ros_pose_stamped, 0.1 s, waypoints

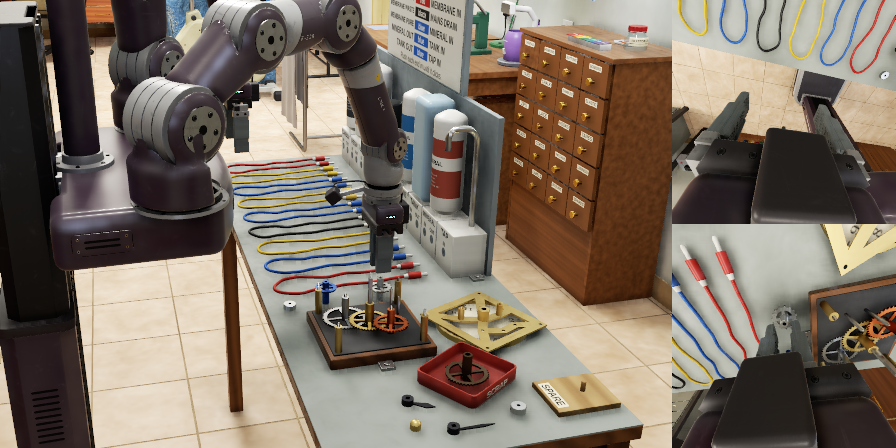R 437 43 74, 0 0 -100, -4 -100 0, 22. L 238 356 235, 0 -1 -100, -1 -100 1, 94. Base. Camera -47 -1241 711, 27 88 -38, 96 -29 1
right_pose: {position: {x: 0.4368, y: 0.0433, z: 0.0745}, orientation: {x: 1.000, y: -0.022, z: 0.000, w: 0.001}}
right_gripper: {position: 0.0217}
left_pose: {position: {x: 0.2375, y: 0.3559, z: 0.2349}, orientation: {x: 1.000, y: -0.004, z: -0.002, w: 0.003}}
left_gripper: {position: 0.0940}
base: {forward: 0.0000, left: 0.0000, turn_left: 0.000}

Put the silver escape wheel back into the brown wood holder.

right_pose: {position: {x: 0.4376, y: 0.0429, z: 0.0605}, orientation: {x: 1.000, y: -0.015, z: -0.003, w: 0.000}}
right_gripper: {position: 0.0225}
left_pose: {position: {x: 0.2375, y: 0.3557, z: 0.2349}, orientation: {x: 1.000, y: 0.000, z: 0.000, w: 0.000}}
base: {forward: 0.0001, left: 0.0004, turn_left: 0.000}
